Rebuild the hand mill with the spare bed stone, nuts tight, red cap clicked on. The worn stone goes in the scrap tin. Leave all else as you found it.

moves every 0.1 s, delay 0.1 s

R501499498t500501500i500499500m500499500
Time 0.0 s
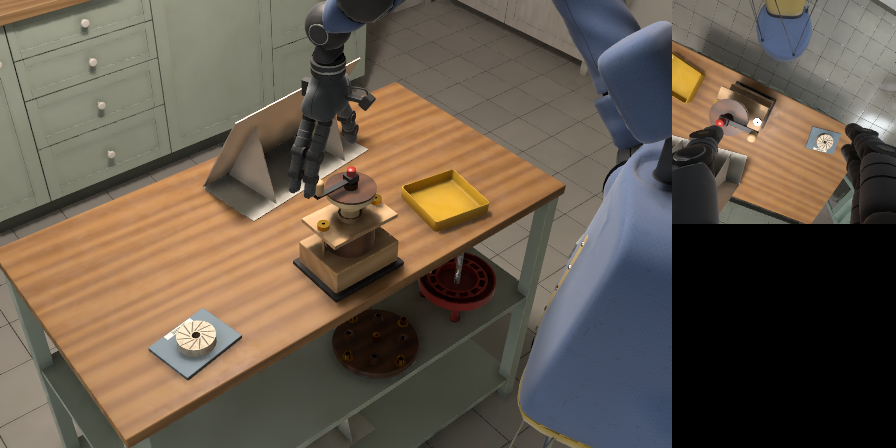C540 R499715554501600500452500412152t500408677i515590678m485590678e586611621

R503502506t500509500i500491500m500491500
R506508518t500512500i500488500m500488500
R509514533499501501500t500511499i500489499m500489499
R512519546498501502500t500508499i500490499m500490499e524519540
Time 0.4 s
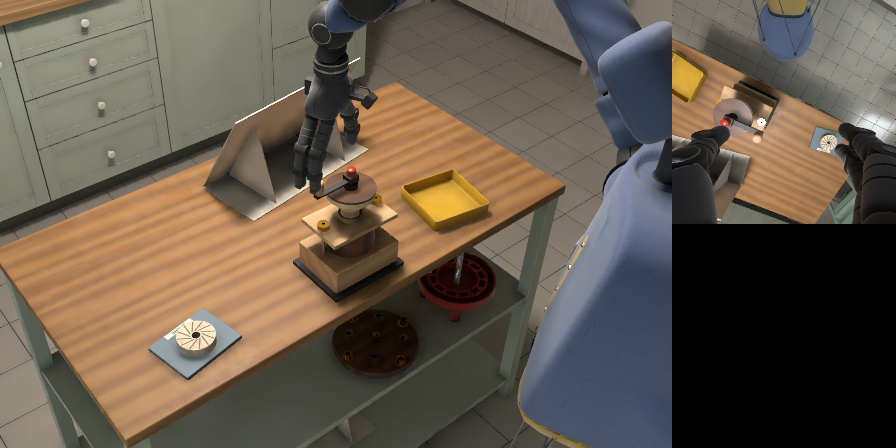C540 R500717559501600500452500412138t500419677i515580679m485580679e588612624

R515523553497501502500t500506500i500489500m500489500e530521544
R516523554497501502500t500506500i500488500m500488500e532524544
R516522552498501502500t500506500i500488500m500488500e532525541
R515522550498501502500t500507500i500488500m500488500e531524536
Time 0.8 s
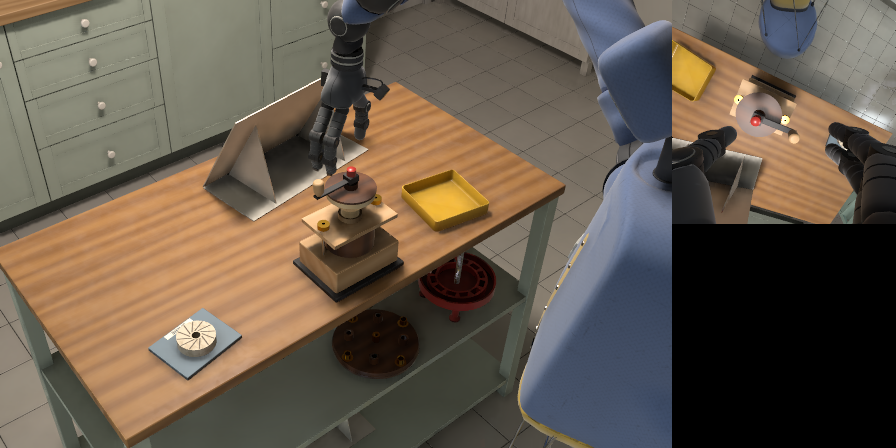C540 R506727583497600495451494413116t500427677i515566678m485566678e600621642

R512518541499501501500t500508500i500488500m500488500e525520528
R508513530t500509500i500488500m500488500e517515519
R505507516500501500500t500509500i500488500m500488500e510509510
R502501505t500509500i500488500m500488500
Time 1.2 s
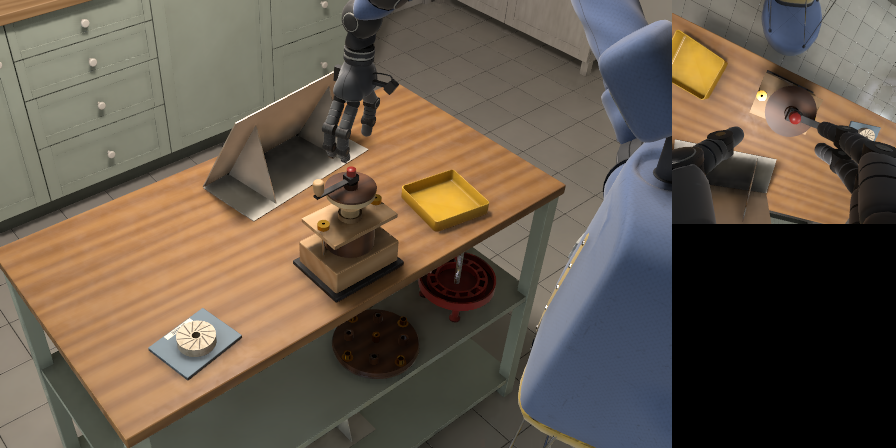C540 R511735599496600492450491414092t500437677i515551678m485551678e611629654

Rt500509500i500488500m500488500
Rt500510500i500488500m500488500
Rt500510500i500488500m500488500
Rt500512500i500488500m500488500
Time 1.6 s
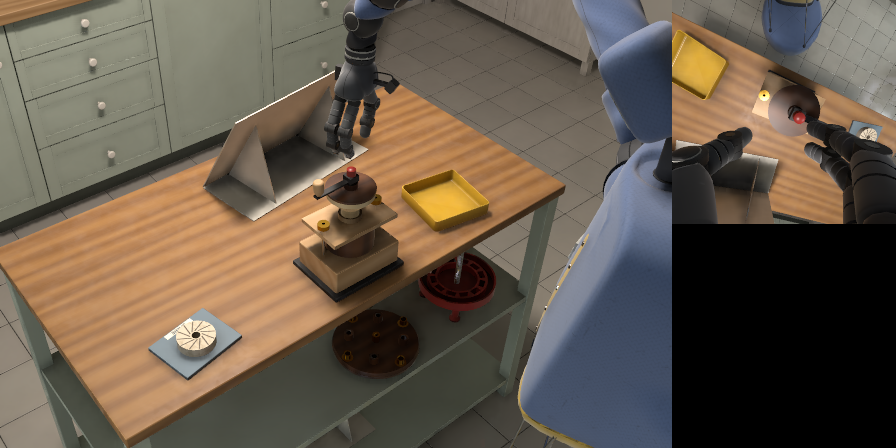C540 R511735600496600492449491414066t500448677i515537678m485537678e613630655

Rt500512500i500488500m500488500
R500497497t500512500i500495500m500495500
Rt500512500i500495500m500495500
Rt500512500
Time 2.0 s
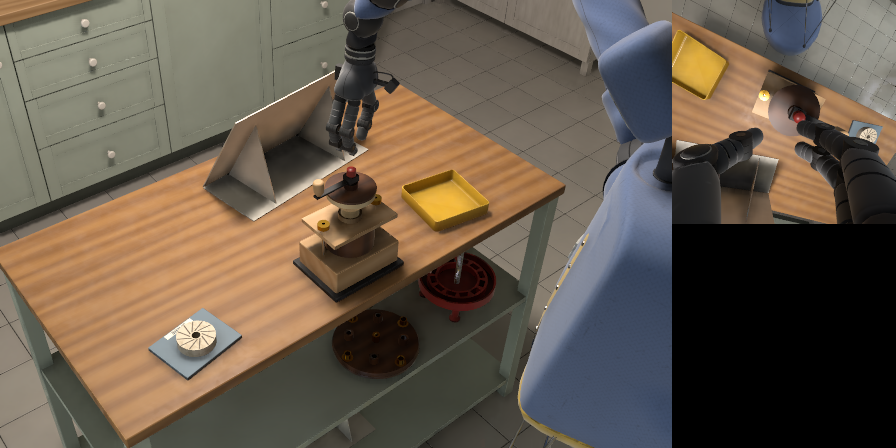C540 R511735600496600492449491414040t500463677i515526678m485526678e613630655

R501499498t500501500i500498500m500498500
Rt500510496i500490497m500490497
Rt500505500i500499500m500499500
Rt500511497i500494498m500494498
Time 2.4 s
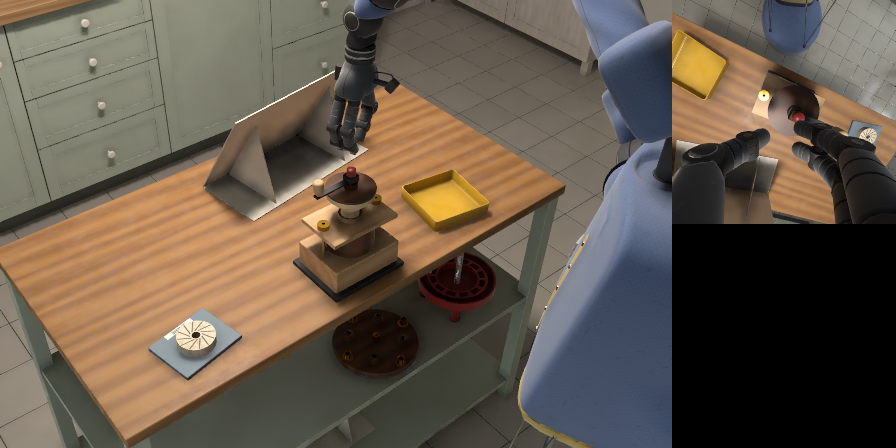C540 R511735600496600492449491414024t500473675i515519677m485519677e613630655

Rt500518494i500488496m500488496
Rt500501500i500501500m500501500
Rt500493503i500508502m500508502
Ri500510503m500510503
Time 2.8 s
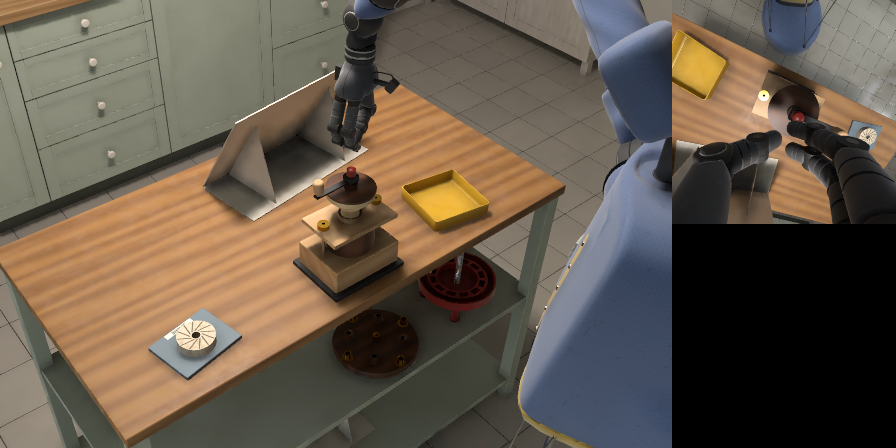C540 R511735600496600492449491414009t500483673i515515676m485515676e613630655

Rt500495502
R501499497
R503498489500499500500
R505498482
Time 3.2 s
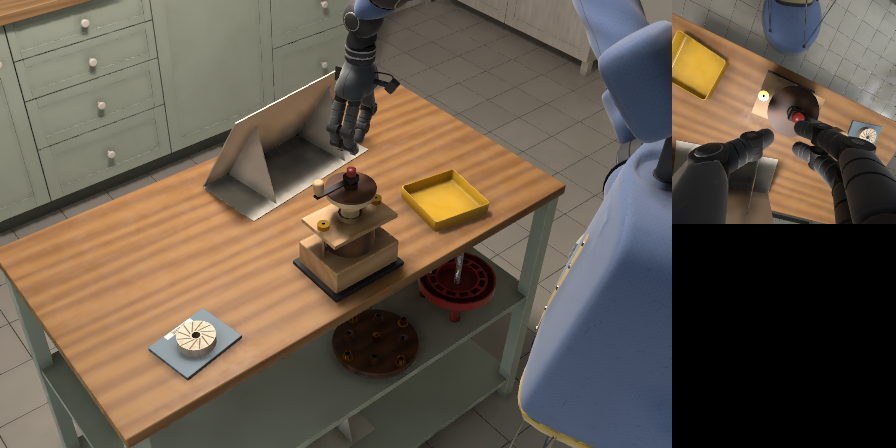C540 R511735599496600492449491414024t500476676i515522678m485522678e613630655

R506498480
R505498483500499500500
R503499491
R502499497
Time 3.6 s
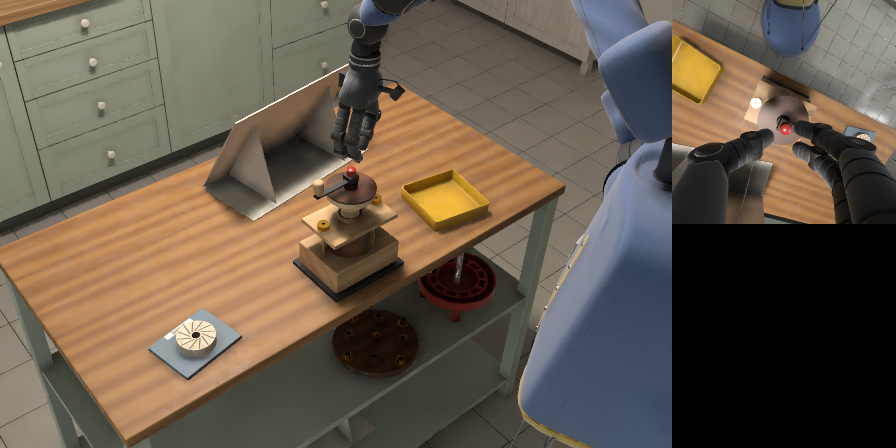C540 R513734592496600492451491413024t500475676i515522678m485522678e611629654

R501499499
hold
R500501498
R500509496
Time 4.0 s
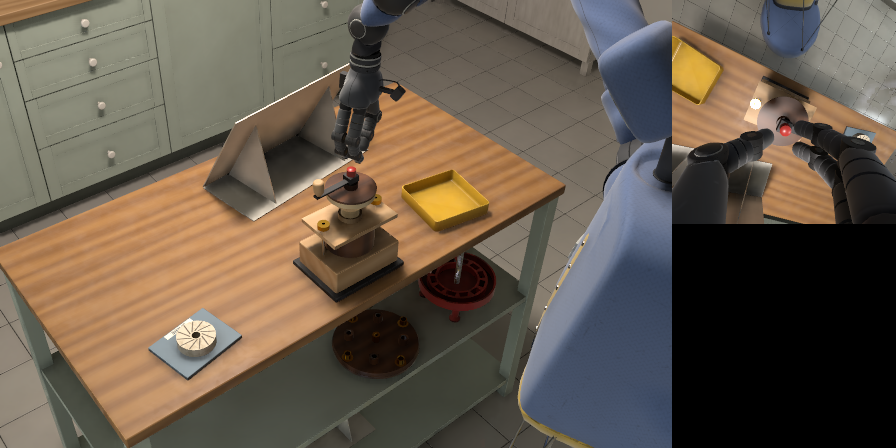C540 R514735592496600492451491413024t500475676i515522678m485522678e611629654

R499518496501501500500e493508504
R499522497e492510505
R500521498500501500500e494512507
R501516498e497510506
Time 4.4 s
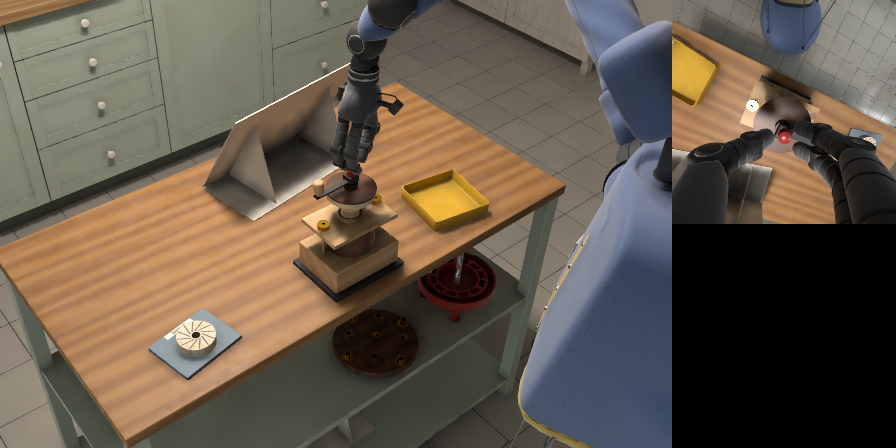C540 R513743591496600493450492414024t500475676i515522678m485522678e608631655

R501510498
R501504498
hold
hold
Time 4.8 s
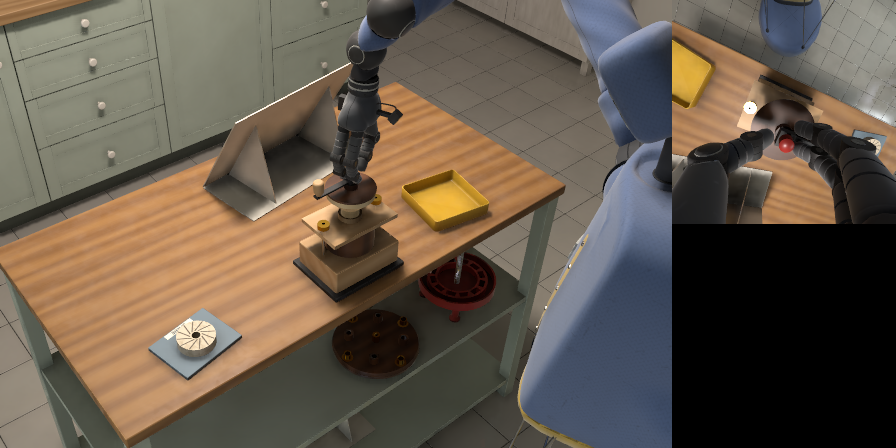C540 R513747591496600493449492414025t500475676i515522678m485523678e606634656

Rt500504500i500496500m500496500
hold
Rt500504500i500496500m500501500
Rt500504500i500496500m500501500
Rt500504500i500496500
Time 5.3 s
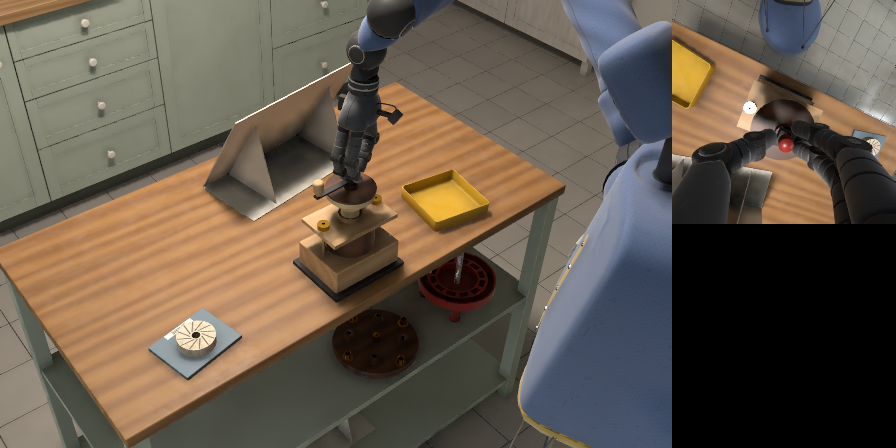C540 R513747591496600493450491414018t500480676i515518678m485522678e607634656

Rt500504500i500496500
Rt500504500i500496500
Rt500504500i500496500
Rt500504500i500496500
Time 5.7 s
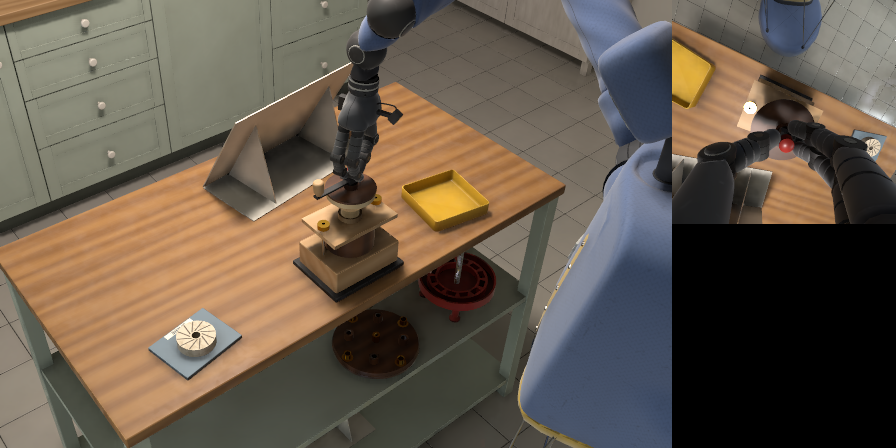C540 R513747591496600493450491414011t500484676i515514678m485523678e607634656

Rt500499500i500496500
Ri500496500
Rt500501500i500499500
Rt500511496i500495497m500492497
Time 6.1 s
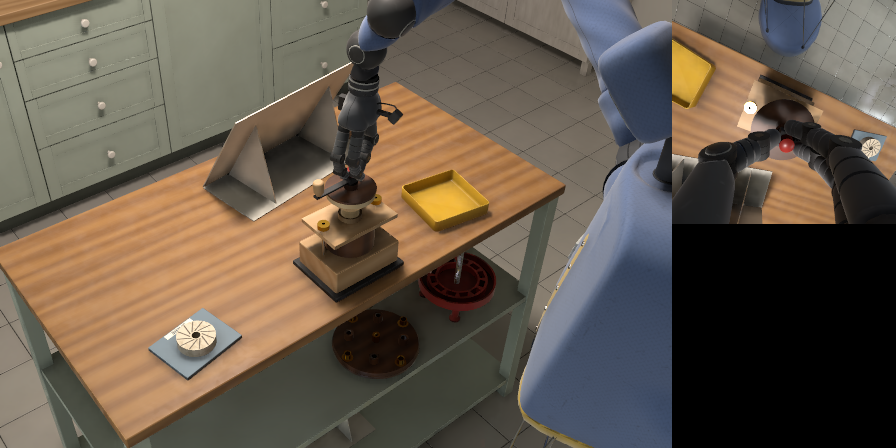C540 R513747591496600493450491414009t500484677i515509678m485523678e607634656

Rt500520491i500488494m500485495
Rt500517492i500490495m500486495
Rt500510496i500497499m500488497
Rt500510496i500499500m500488496
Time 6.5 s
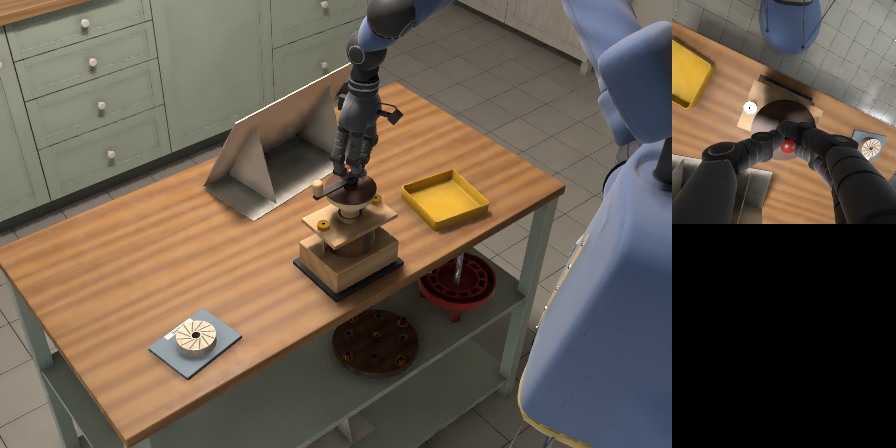C540 R513747591496600492450491414001t500489676i515502675m485523678e607634656

Rm500487496
Rt500512495i500497499m500486496
hold
Rt500506497i500499499m500493498
R500499498t500499500i500501500m500500499
Rt500498500i500502500m500502500
Rt500497500i500504500m500503500
Rt500497499i500505500m500504500
Rt500493500i500512502m500504500
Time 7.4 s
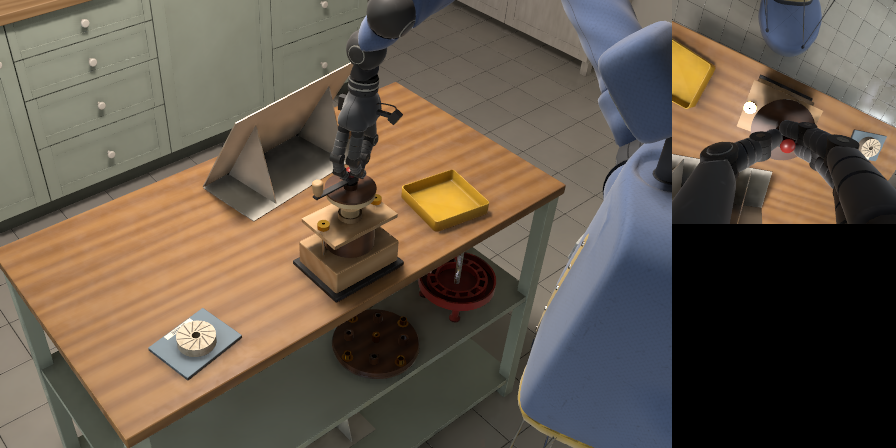C540 R513747591496600493450491414006t500486676i515504674m485524678e606634656

Rt500492500i500512503m500501500
Rt500494501i500511503m500497500
R500499499t500498501m500495500
Ri500501501m500498500
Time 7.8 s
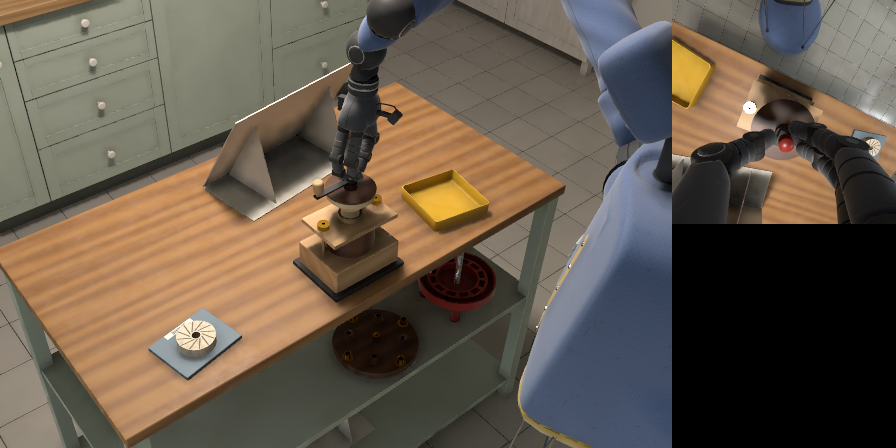C540 R513747591496600493450491414020t500479676i515515677m485527678e606634656

R500499499t500505500i500496500m500495500
Rt500506500m500495500
R500498499i500495500m500495500
Rt500505500i500496500m500499500
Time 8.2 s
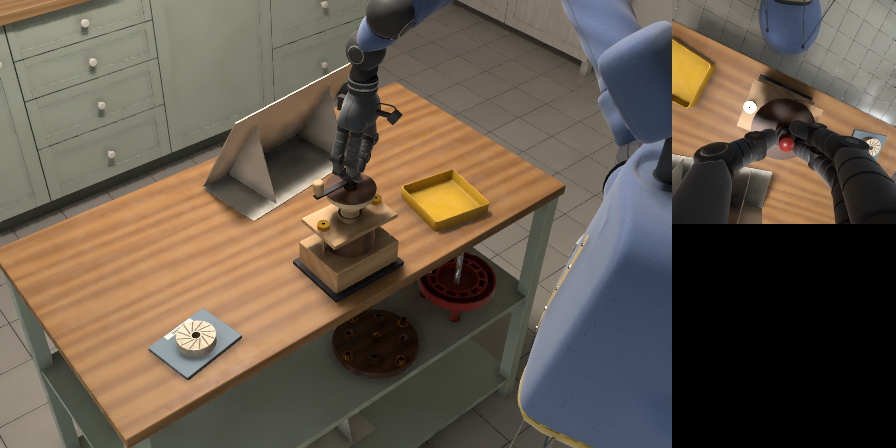C540 R513747592496600493450491414015t500481677i515516678m485522678e606634656

Rt500505500i500496501
Rt500500499i500496500
Rt500499499i500495500
R500499498t500508497i500496498m500494498
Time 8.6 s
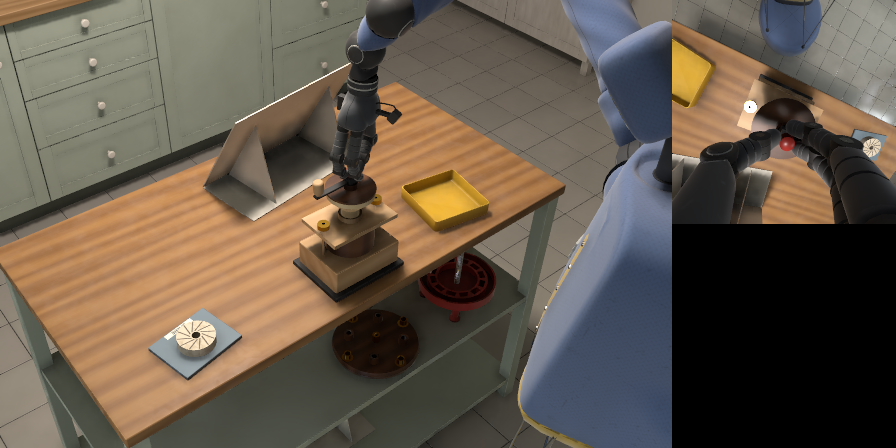C540 R513747592496600493450491414009t500485677i515511678m485522679e606634656

Rt500518493i500490495m500486495
Rt500518493i500491495m500486495
Rt500514494m500485495
Rt500514494i500495498m500483494
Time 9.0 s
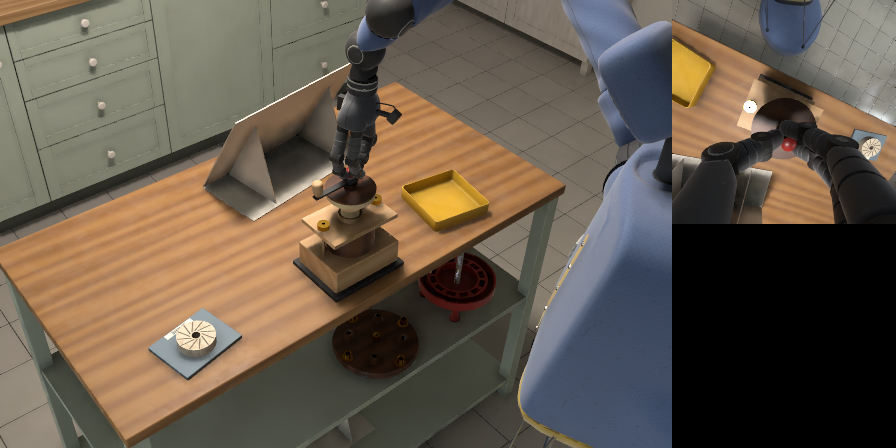C540 R513747592496600493450491414001t500489676i515503675m485522678e606634656

Rt500517492i500493497m500480493
hold
Rt500518491i500493496m500479492
Rt500519491
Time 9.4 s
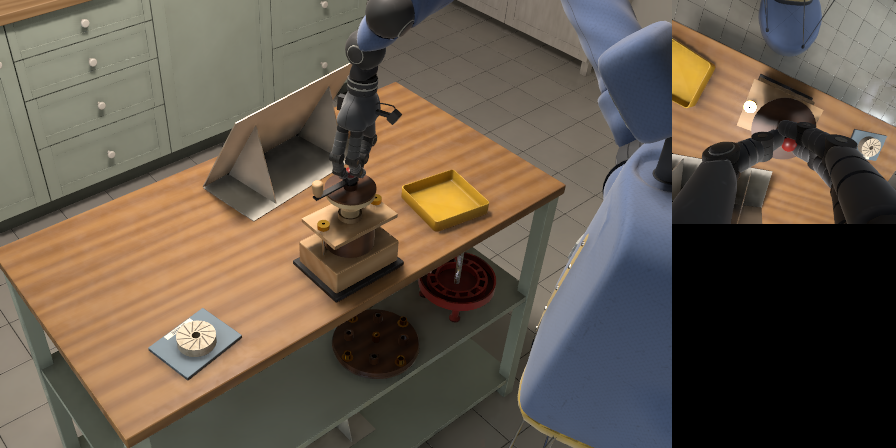C540 R513747592496600492450491414000t500489676i515501674m485522678e606634656

R501497498i500493497m500478492
Rt500520489i500492496m500477491
Rt500519490i500493496m500478491
R500496498t500520490i500492496m500476491
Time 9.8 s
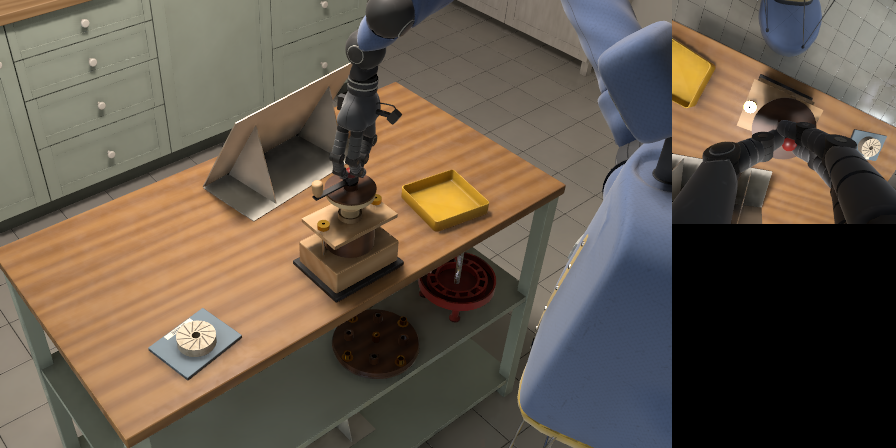C540 R513747592496600492450491414000t500489676i515501674m485522678e606634656

R500495498t500523488i500490495m500474490
R501495498t500524487m500473489
R501496499t500518491i500493497m500477491
R500496499t500512494i500497499m500481493
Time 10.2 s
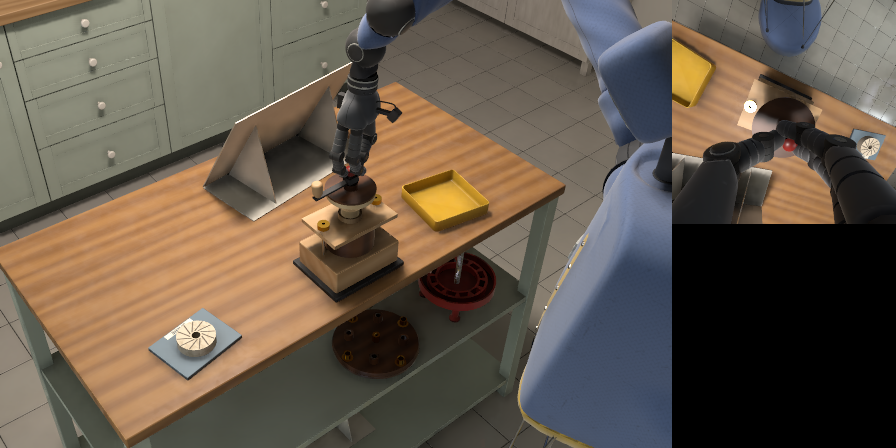C540 R513746592496600493450491414000t500490675i515500674m485522679e607634656

R500496498t500508496i500501500m500484494
R500496498m500484495
R501496499
R501496499
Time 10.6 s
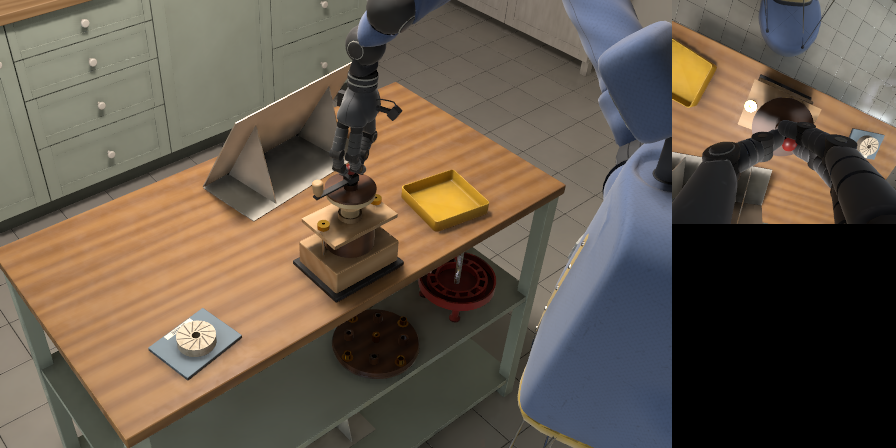C540 R513745592496600493450491414000t500489675i515502674m485522679e607633656

R501496498
R500496498
R500496498
hold
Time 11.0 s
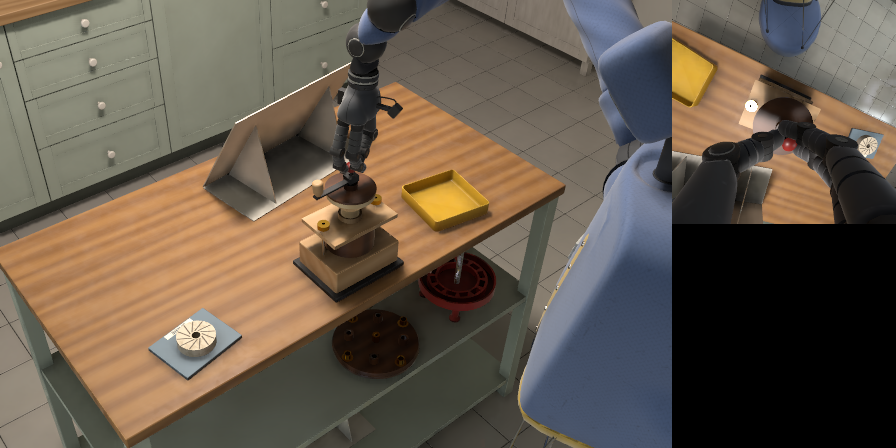C540 R513743592496600493450491414000t500489675i515502674m485522679e607633655

hold
R500497499
R497488500
R492481501
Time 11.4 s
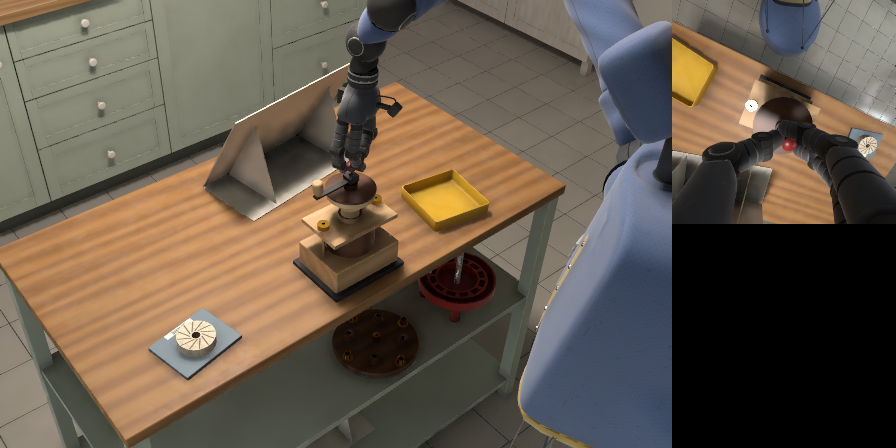C540 R513743592496600493450492414000t500489675i515502674m485522679e608633655

R478486503e490494492
R463498505e475499489
R450513504e461507487
R445523503t500512495i500497499m500482493e455513486
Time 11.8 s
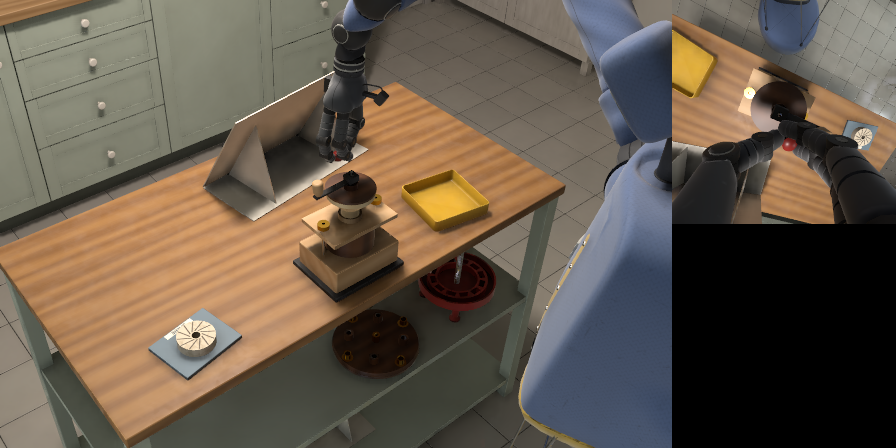C540 R503738594496600492450491414000t500489675i515502674m485522679e602630651

R445528500501500501500t500515494i500494498m500479492e453517486
R447530497t500517492i500493497m500477491e453520485
R449532494t500520490i500491496m500475490e452523483
R450534491t500522488i500490494m500473488e453525482
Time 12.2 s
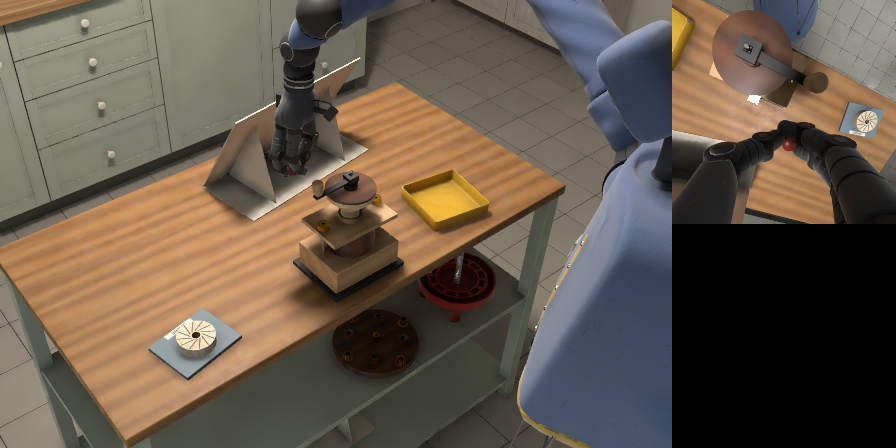C540 R482748595497600492450492414000t500490676i515501674m485522679e581636644

R450535489t500523488i500489494m500472488e453527480
R451536487m500471488e454529477
R452537484e455531475
R454537482e456532473
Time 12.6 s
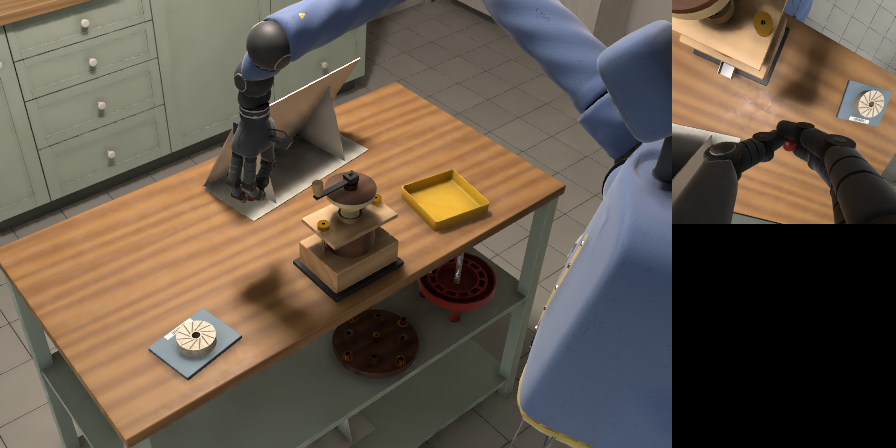C540 R457765591497600492449492414000t500490675i515500674m485522679e561647634

R455537480
R456538479
R457538477
R459537475
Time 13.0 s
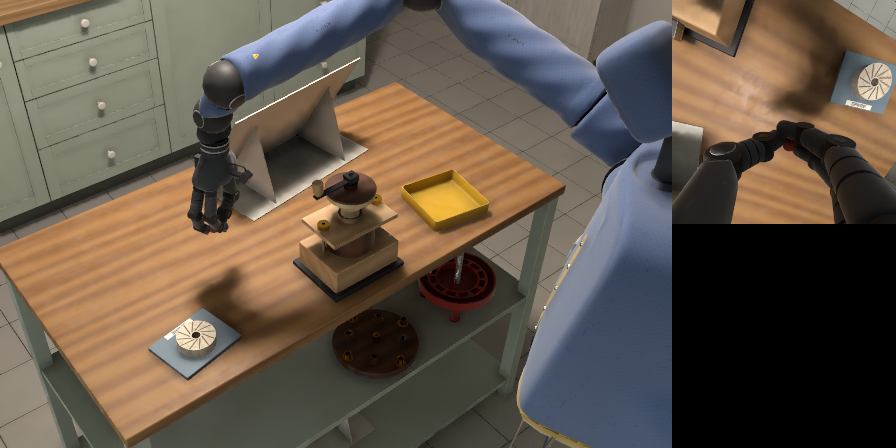C540 R437782583497600492449492414000t500490675i515500674m485522679e542660621

R464534475e467534463
R469531476
R474527478
R480524480
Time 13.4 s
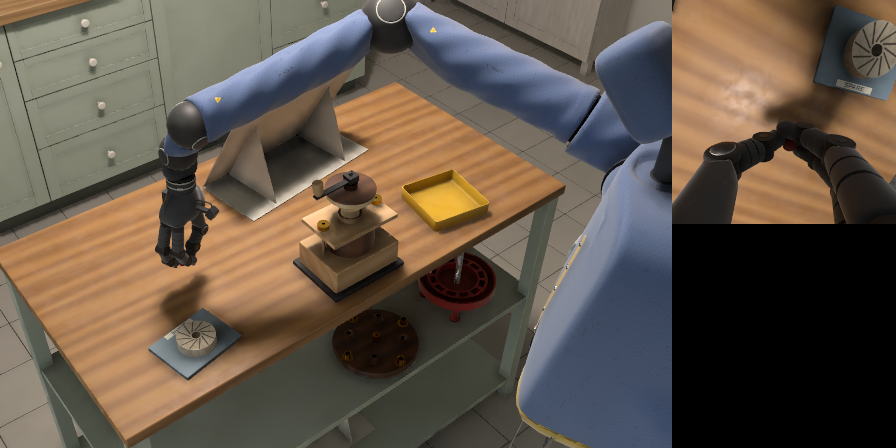C540 R421797574497600492449492414000t500490675i515500674m485522679e528674606

R486521486
R492519490
R496515494t500520489i500491495m500472488
R500511497t500515493i500495498m500477491
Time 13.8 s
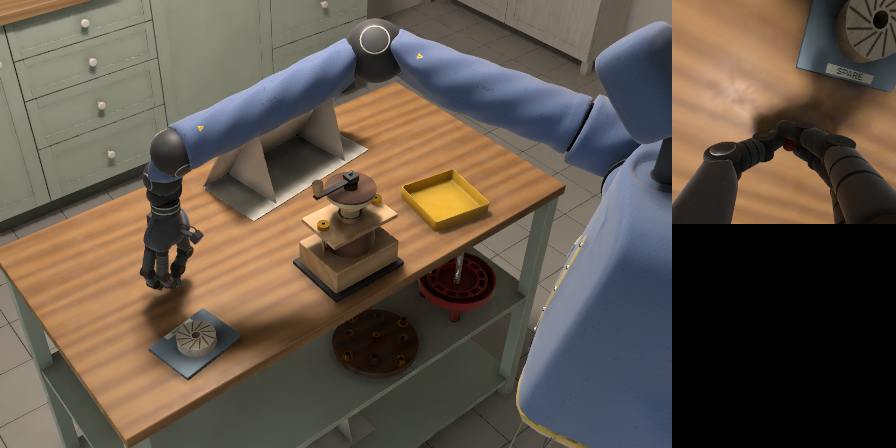C540 R414807568496600492450491414000t500490675i515500674m485522679e521684597

R501505499t500509496i500499500m500481493
Rt500508497i500501500m500482493
hold
Rt500511495i500497498m500480492
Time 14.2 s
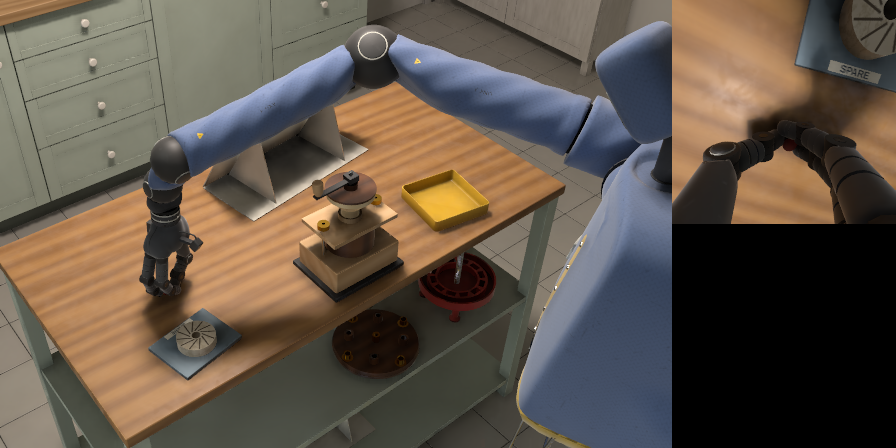C540 R413810567496600492450491414000t500490676i515501674m485522679e521686597

Rt500510496m500484494
Rt500503499i500499500m500495499
R500499499t500499500i500501500m500501500
Rt500497500i500503500m500502500
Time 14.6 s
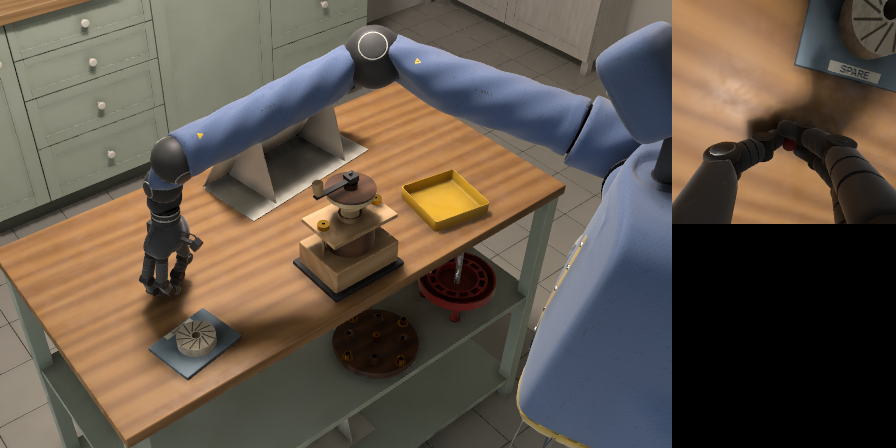C540 R413810567495600492450491414000t500490676i515501674m485523679e521686597

R501498500t500496500i500504500m500502499
Rt500495500i500505500m500503499
R501497499t500488500i500515502m500507499
R501497498t500490501i500516504m500504500
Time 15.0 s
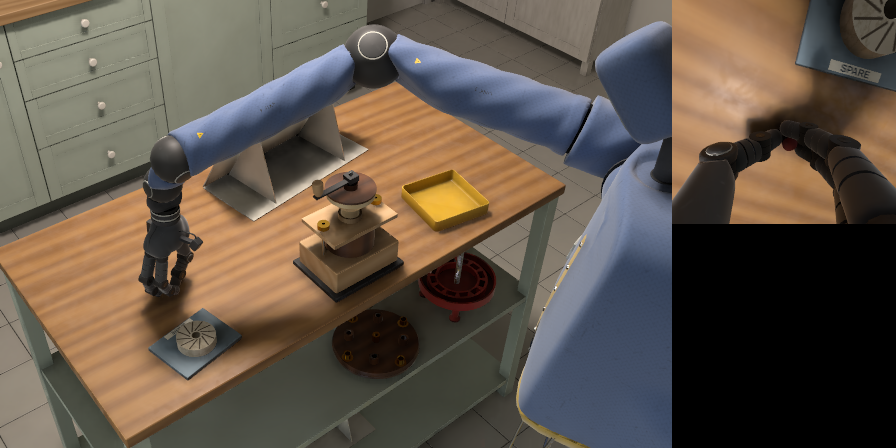C540 R413810567496600492450491414007t500486676i515505674m485526679e521686597

R501495499i500513503m500499500
R502484500i500507502m500495500
R505471501i500504501m500493500e504482500
R515458503501502500500
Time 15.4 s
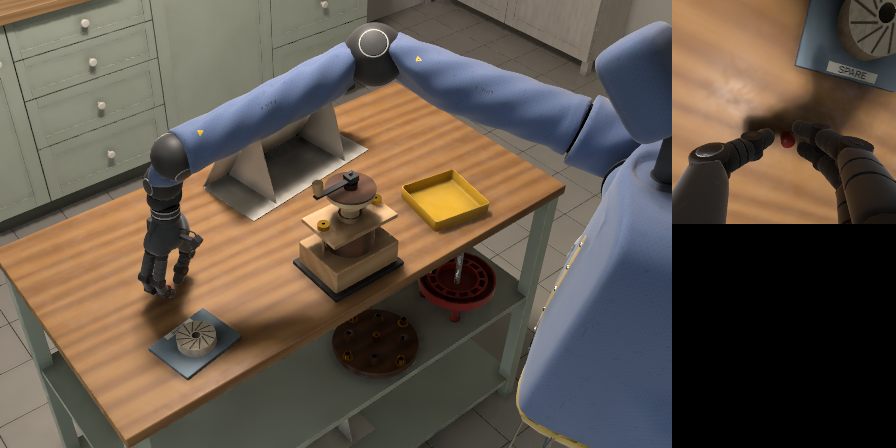C540 R414807567495600492450491414025t500476677i515520677m485528678e522684598

R525451504501504499500
R533449505501505499500
R538451505501505499500e525464524
R541454504501506498500e527465523
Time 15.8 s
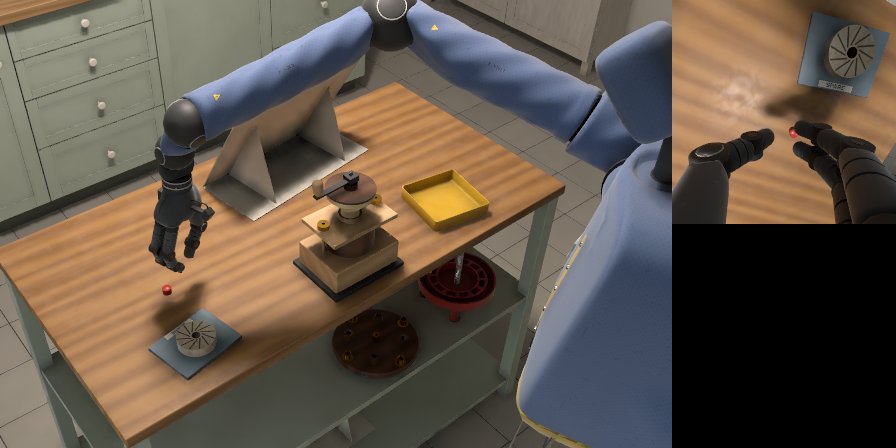C540 R423788570495600494445492417024t500476677i515522678m485523678e530668607

R542455504500507498500e527469522
R544457504501507497500e528471521
R545458504501507497500e528473520
R546459504501507497500e530474520
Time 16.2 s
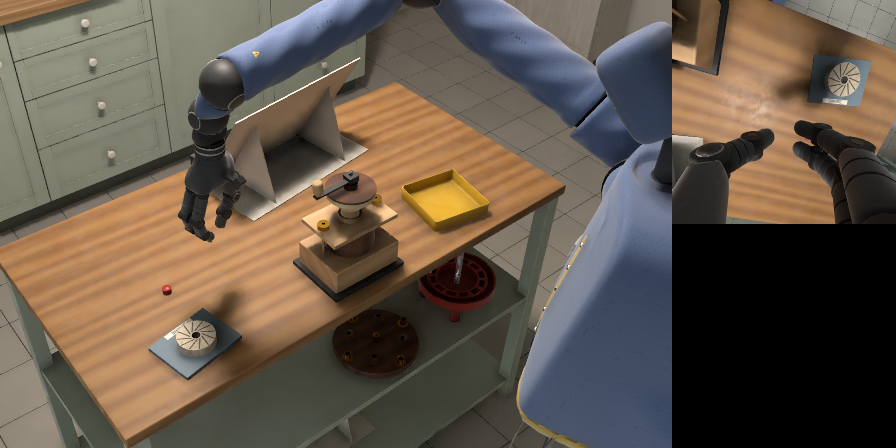C540 R441769572495600496438494422024t500476677i515522678m485523678e544652618

R547460505501507497500e531476519
R548461505501507497500e532477519
R548462504501507497500e533478518
R549464504500507497500e535479518
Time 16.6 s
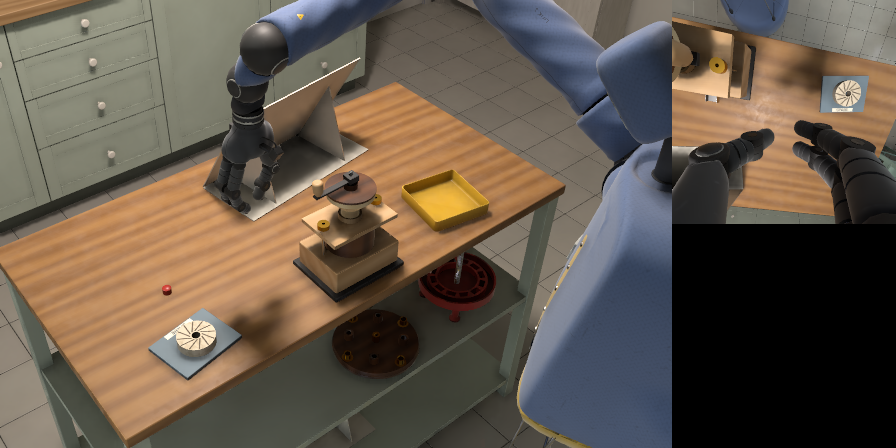C540 R461751575496600499430496429024t500476677i515522678m485523678e560640628

R550465505500506497500e537478516
R550469505501505498500e541470508
R548475504501504498500e539473507
R537487502500503498500e526487509
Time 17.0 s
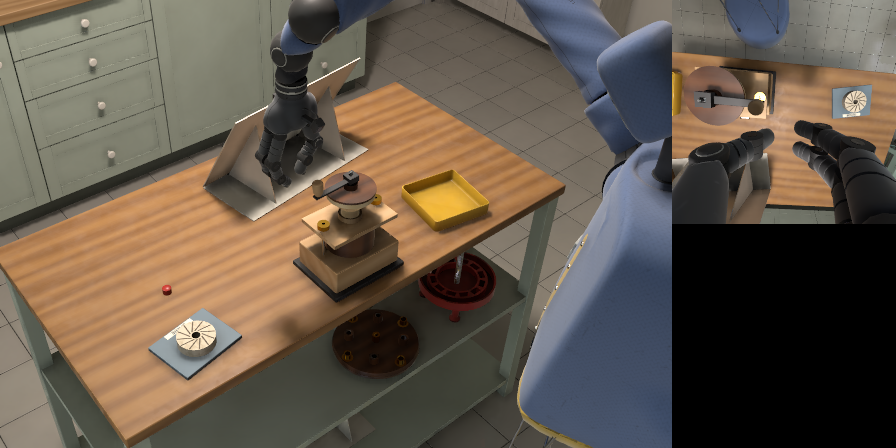C540 R483737578497600500423498436024t500476677i515522678m485523678e578628634

R524498501500502498500
R511503501
hold
hold
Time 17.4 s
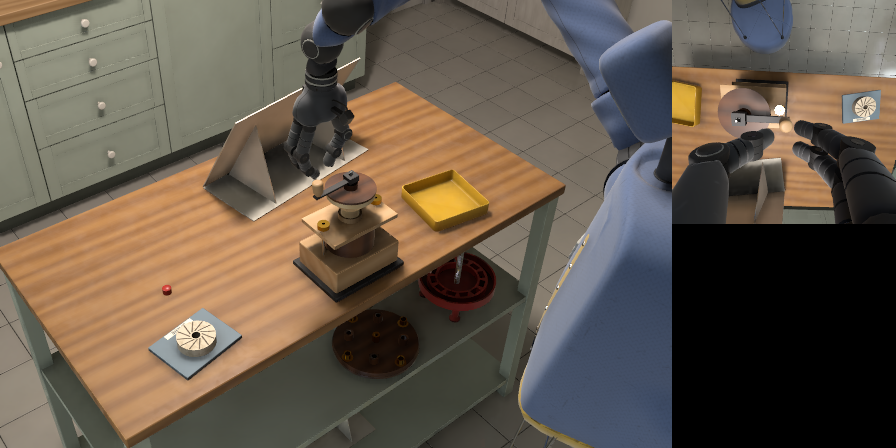C540 R494735579499600500422499438024t500476677i515522678m485523678e586625637

hold
hold
hold
R500508498500501500500
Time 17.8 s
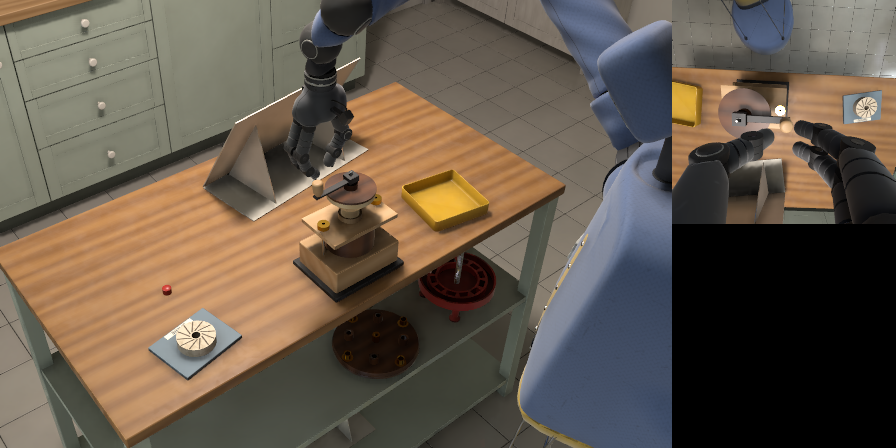C540 R494735579499600500422500438024t500476677i515522678m485523678e586625637

R500517497
R500522497
R500522497500501500500t500503500i500497500m500497500
R501518498t500505499i500496499m500496499e494510504
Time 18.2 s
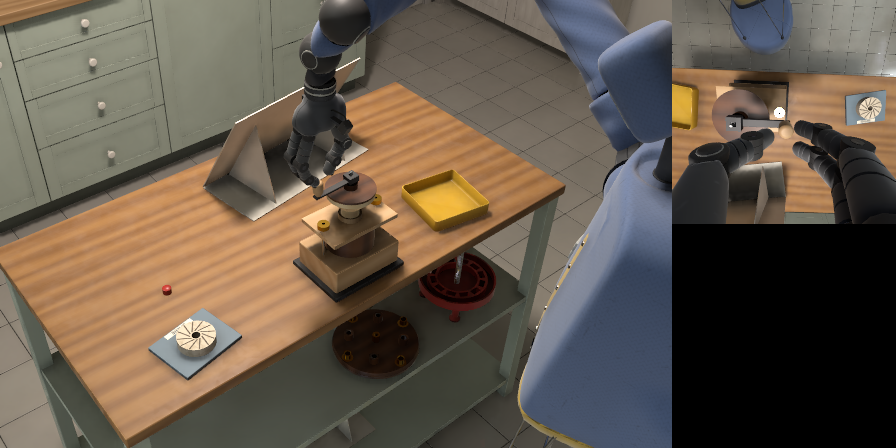C540 R494741579500600500421500439024t500476677i515522678m485523678e583628639

R501512498500500500500t500503500i500497500m500497500
R501505498t500506498i500495499m500495499
Rt500500501i500500501m500499500
Ri500501500m500501500
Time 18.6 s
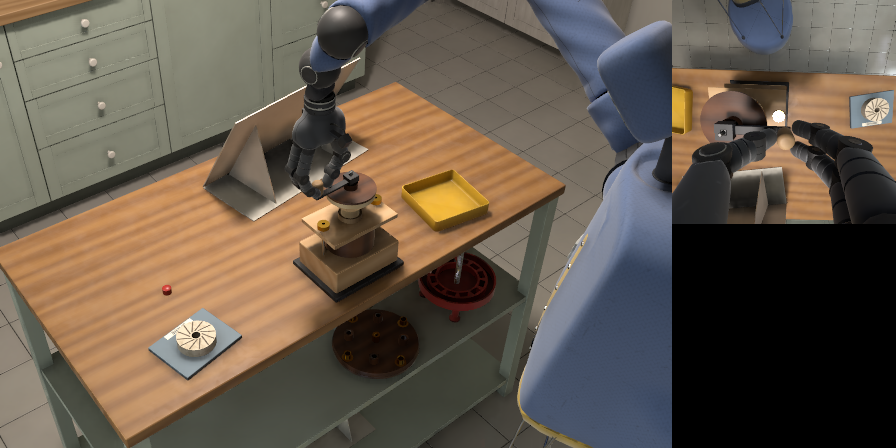C540 R494747578500600500421500439016t500480676i515519678m485519678e581631640

Ri500496500m500501500
Ri500495500
Rt500500499
Ri500499500
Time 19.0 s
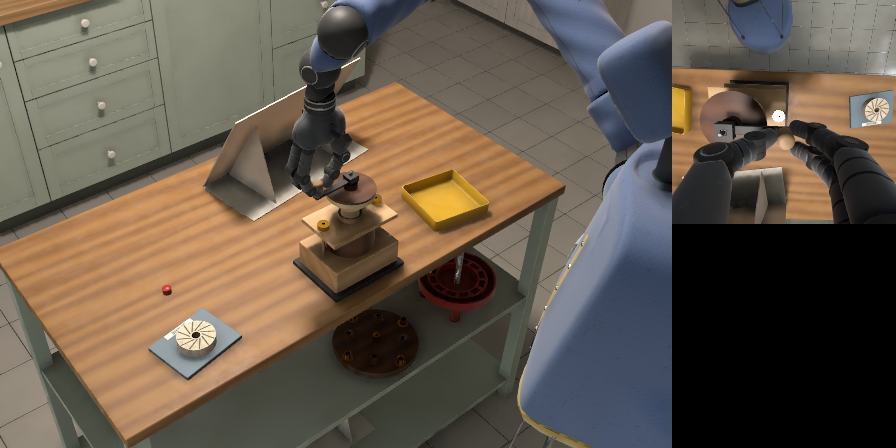C540 R494747578500600500421500439016t500479677i515515678m485519678e581631640

Rt500507498i500497499m500496499
Rt500511497i500494498m500493498
Ri500494497
Rt500510496i500493497m500492497
Rt500511496i500492497m500491497
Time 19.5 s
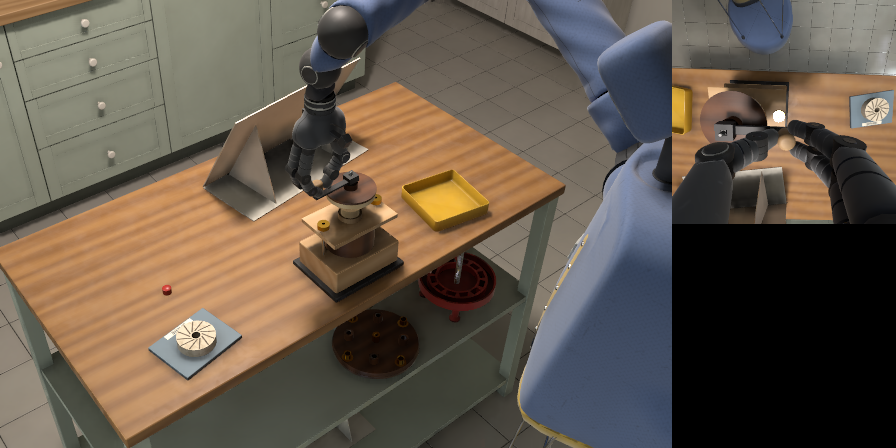C540 R494747579500600500421500439011t500482676i515514678m485518678e581631640

Rt500512495i500492497m500490497
Rt500513494i500491496m500489496
R501494498t500514494
R501485498m500489496
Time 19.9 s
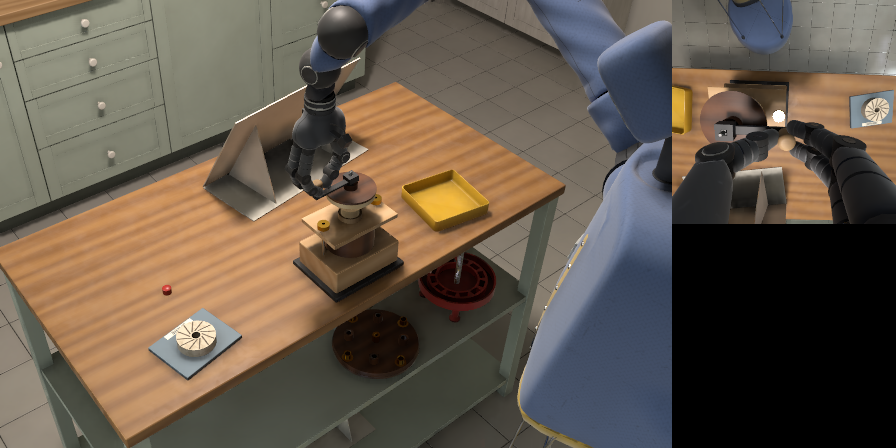C540 R494747578500600500421500439010t500483676i515513677m485518678e581631640

R500478498
R500474498t500515494i500491497m500488496
R497478494t500517493i500489496m500486495
R489485486t500518492m500485494e491492486
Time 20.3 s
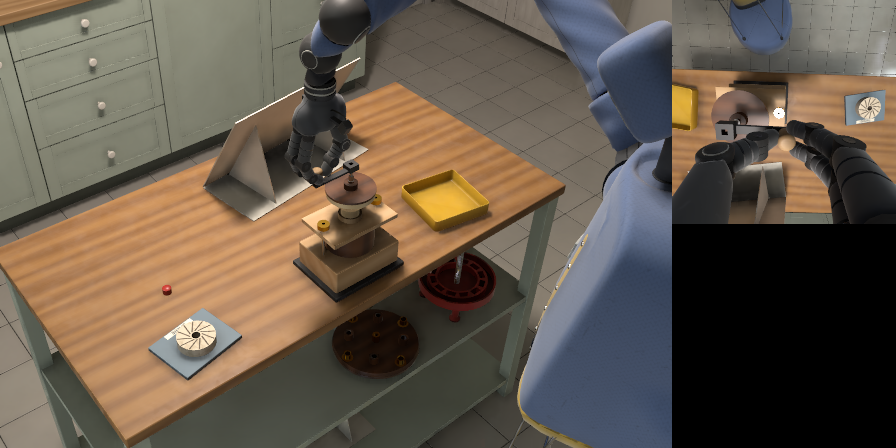C540 R494738578499600500421500439010t500483676i515512677m485518678e584628639

R480500476i500488495e476499480
R471518467e463510478
R468534464500499500500e455520478
R470543466e455526480
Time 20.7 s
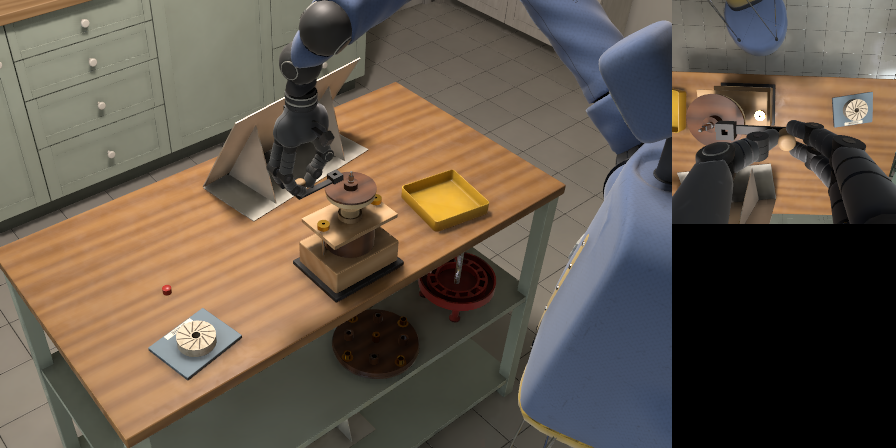C540 R484742567500600500421500439009t500483676i515512677m485518677e574627630

R474549469e457531483
R478553473500499501500e459535485
R481555477e463536487
R484558480e466538489
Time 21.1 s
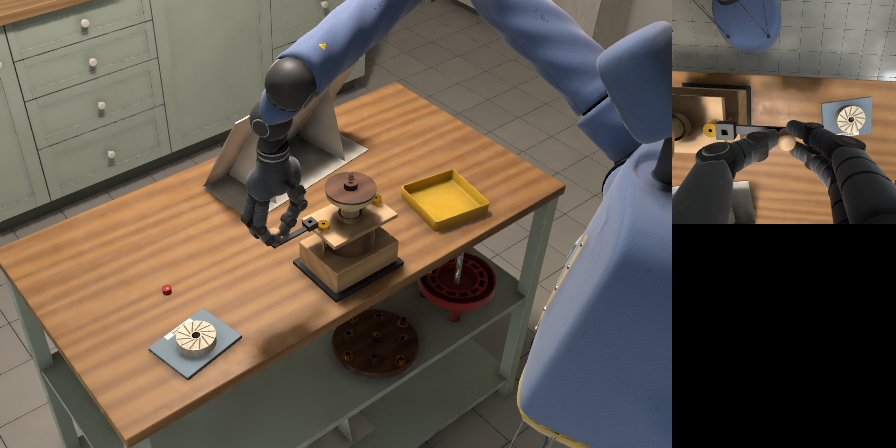C540 R473764555501600500422501438009t500483676i515512677m485518677e555639622

R487557484e470538491
R491554488500499501500e475537494
R494548492e480534497
R497543495e484530498
